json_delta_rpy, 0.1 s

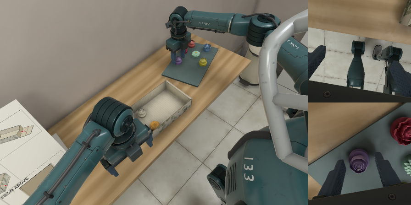R 604 -324 855, 0 0 -100, -7 -100 0, 50. L 352 162 971, 0 1 -100, -6 -100 -1, 110. Base. Camera 142 222 1477, 47 -37 -80, -70 -70 -9

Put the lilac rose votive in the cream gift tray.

{"right": {"position": {"x": 0.4, "y": 0.6, "z": -1.3}, "rotation": {"roll": 0.1, "pitch": 0.1, "yaw": 0.0}, "grip": 0.42}}
